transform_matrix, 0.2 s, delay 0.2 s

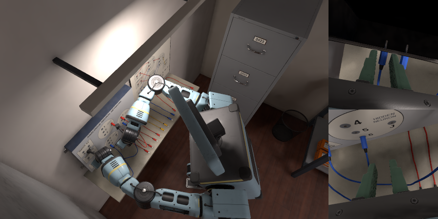R 578 -121 156, 37 -18 -91, -51 -86 -4, 22. L 707 -14 118, 36 -14 -92, -51 -86 -7, 22. Base. Camera 314 389 1346, 1 -54 -84, -100 -3 1
right matrix: 0.775 -0.512 0.370 0.578 -0.483 -0.858 -0.176 -0.121 0.407 -0.042 -0.912 0.156; gripper: 0.022
left matrix: 0.781 -0.508 0.363 0.707 -0.492 -0.859 -0.143 -0.014 0.384 -0.067 -0.921 0.118; gripper: 0.022
base: 0.000 0.000 0.000

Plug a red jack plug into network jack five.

right matrix: 0.773 -0.516 0.369 0.576 -0.486 -0.856 -0.178 -0.120 0.407 -0.042 -0.912 0.157
left matrix: 0.783 -0.503 0.365 0.700 -0.488 -0.861 -0.141 -0.011 0.385 -0.067 -0.920 0.131
